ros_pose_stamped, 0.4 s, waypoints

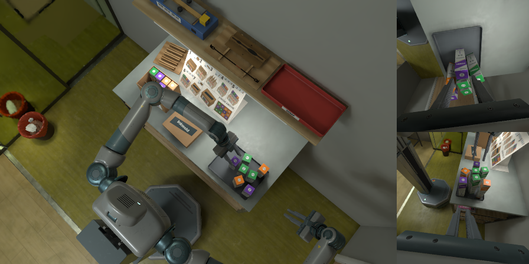R 525 -509 262, -2 57 -82, 100 4 0, 16. L 569 -145 203, 0 -50 -87, 100 1 -1, 53. Base. Camera 275 -261 1723, 17 22 -96, 68 -74 -5
right_pose: {position: {x: 0.5249, y: -0.5091, z: 0.2618}, orientation: {x: -0.660, y: -0.688, z: -0.209, w: 0.216}}
right_gripper: {position: 0.0158}
left_pose: {position: {x: 0.5688, y: -0.1449, z: 0.2026}, orientation: {x: 0.678, y: 0.689, z: -0.182, w: 0.181}}
left_gripper: {position: 0.0528}
base: {forward: 0.0000, left: 0.0000, turn_left: 0.000}

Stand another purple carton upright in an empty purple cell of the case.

right_pose: {position: {x: 0.5247, y: -0.5084, z: 0.2624}, orientation: {x: -0.660, y: -0.688, z: -0.209, w: 0.216}}
left_pose: {position: {x: 0.5673, y: -0.1475, z: 0.1753}, orientation: {x: 0.680, y: 0.687, z: -0.182, w: 0.183}}
base: {forward: 0.0001, left: 0.0002, turn_left: 0.000}
